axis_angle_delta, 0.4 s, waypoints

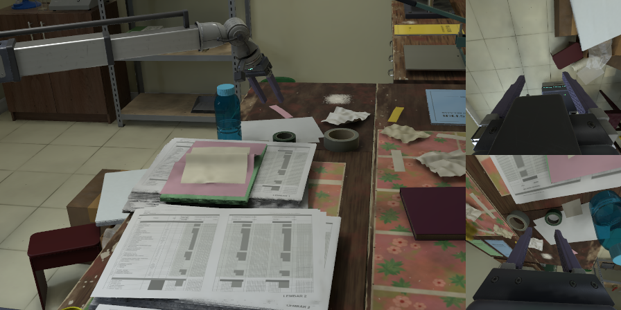R 516 -957 178, 33 -31 -89, 35 92 -18, 48. L 793 169 154, 0 0 -100, 0 -100 0, 80. Camera -1036 -1253 744, 87 24 -42, 23 -97 -7

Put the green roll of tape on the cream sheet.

right position: 4.4 -2.6 0.6; rotation: 0.14 -0.35 -0.93 25.6
left position: -0.1 0.0 0.0; rotation: -0.92 -0.40 -0.01 0.1
